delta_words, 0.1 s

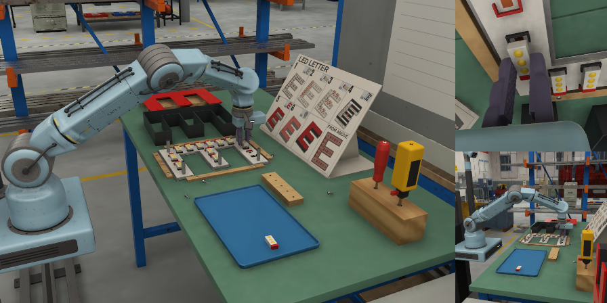R 51 589 1349, 0 100 0, -92 0 -39, 14. Base. Camera 622, 0 42 91, 100 -1 0

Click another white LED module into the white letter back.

R down 4 tipaway 0 close 14 B500500500
